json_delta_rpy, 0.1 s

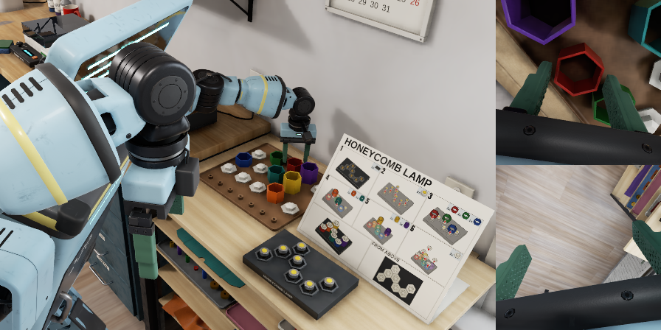R 350 -254 500, 0 0 -100, 0 100 0, 110. L 495 673 44, 0 0 -100, -99 -13 0, 56. Base. Camera 509 -712 927, -10 83 -55, 99 15 4

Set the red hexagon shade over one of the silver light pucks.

{"left": {"position": {"x": 0.0, "y": 0.3, "z": -1.9}}}
